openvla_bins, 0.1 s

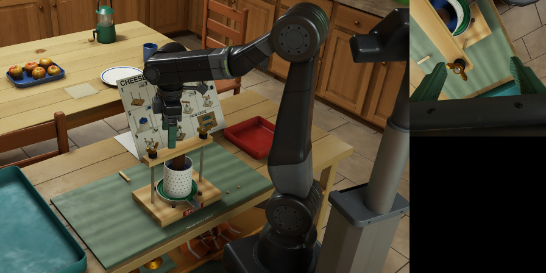R -99 -5 1341, -6 84 54, 23 54 -81, 84. Base. Camera 1044, 6 -84 -54

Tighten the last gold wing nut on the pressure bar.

136 128 121 128 128 128 255 128 128 128
